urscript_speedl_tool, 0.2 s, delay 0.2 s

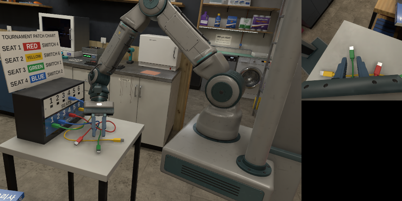R -156 402 725, 14 79 -59, -97 -1 -25, 24. Base. Camera 453, 3 33 94, 100 -10 0

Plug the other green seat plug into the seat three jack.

speedl(in_tool([-0.004, 0.002, 0.058, 0.00, 0.00, 0.00]), a=5)
rq_move(200)
set_base([0.000, 0.000, 0.00])
